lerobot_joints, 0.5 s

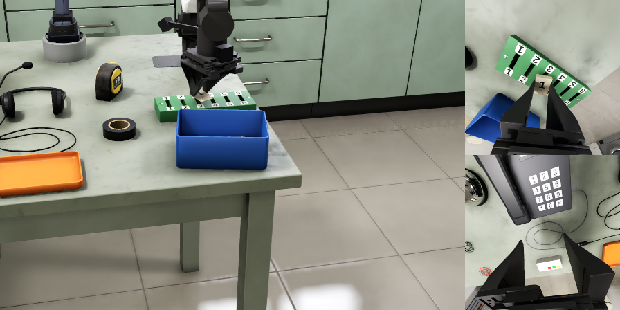R joints 1 28 71 84 91 1, 399 -294 118, -5 -3 -100, 0 100 -3, 75. L joints 2 11 108 60 91 30, 341 270 53, 3 2 -100, -46 89 0, 27. Camera 1652 83 638, -86 17 -48, 18 98 4
{"right_j1.pos": 1.5, "right_j2.pos": 28.2, "right_j3.pos": 70.5, "right_j4.pos": 84.4, "right_j5.pos": 91.4, "right_j6.pos": 1.5, "right_grip.pos": 100, "left_j1.pos": 2.3, "left_j2.pos": 11.0, "left_j3.pos": 107.9, "left_j4.pos": 59.5, "left_j5.pos": 91.1, "left_j6.pos": 29.7, "left_grip.pos": 36}

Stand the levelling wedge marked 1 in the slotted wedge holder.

{"right_j1.pos": 1.5, "right_j2.pos": 28.2, "right_j3.pos": 70.5, "right_j4.pos": 84.4, "right_j5.pos": 91.4, "right_j6.pos": 1.5, "right_grip.pos": 100, "left_j1.pos": 2.0, "left_j2.pos": 10.0, "left_j3.pos": 112.2, "left_j4.pos": 56.6, "left_j5.pos": 91.1, "left_j6.pos": 31.8, "left_grip.pos": 31}
